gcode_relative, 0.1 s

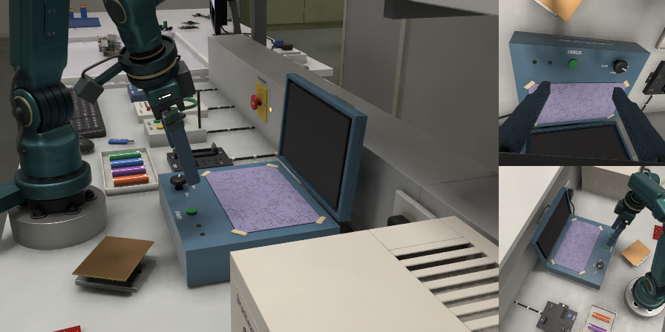R 226 32 904, -1 37 -93, -74 62 26, 80. Camera 636 -537 1181, -44 81 -39, 88 47 0

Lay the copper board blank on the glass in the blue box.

G91 G1 X-6.9 Y-11.8 Z-4.6 A-2.5 B-1.2 C6.7 S80.0
